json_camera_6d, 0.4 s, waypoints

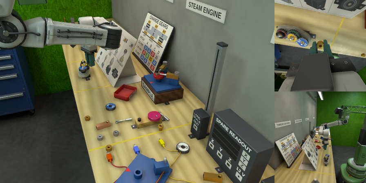R -270 -164 1305, 0 85 53, 69 38 -61, 24. Base. Camera 683, 0 -84 -54
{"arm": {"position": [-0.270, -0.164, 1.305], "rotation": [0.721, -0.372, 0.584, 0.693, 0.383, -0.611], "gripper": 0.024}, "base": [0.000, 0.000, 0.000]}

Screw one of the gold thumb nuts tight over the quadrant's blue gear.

{"arm": {"position": [-0.331, -0.177, 1.359], "rotation": [0.533, -0.461, 0.709, 0.846, 0.284, -0.451], "gripper": 0.013}, "base": [0.000, 0.000, 0.000]}
